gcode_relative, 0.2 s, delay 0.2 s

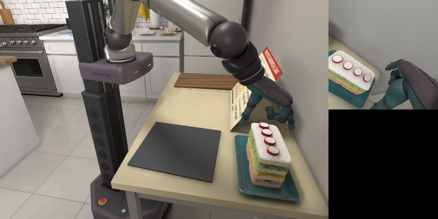R 701 -271 220, 0 -1 -100, 97 24 0, 70, tips 15 -10 124, 15 106 123, 6 43 74, -10 40 66, -22 39 59. Base. Camera 683 -800 522, -40 78 -47, 90 44 -4

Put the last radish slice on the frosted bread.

G91 G1 X-28.1 Y-27.7 Z-0.4 A0.0 B0.0 C0.0 S71.0
